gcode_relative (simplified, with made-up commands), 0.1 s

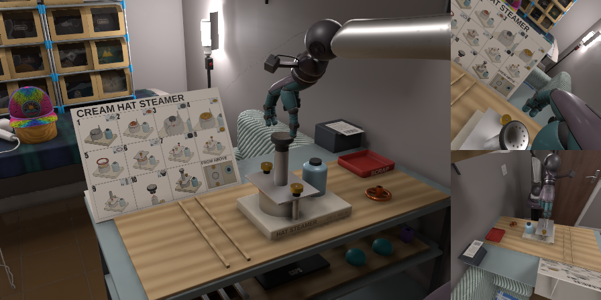R 543 120 252, 0 0 -100, 100 -9 0, 72, tips 15 3 124, 24 91 125, 7 91 125, -10 40 66, -21 39 60. Base. Camera -161 690 586, 79 -47 -40, -52 -85 -2

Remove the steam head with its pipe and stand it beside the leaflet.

G91 G1 X-0.2 Y0.1 Z-6.9 A0.0 B0.0 C0.0 S72.6
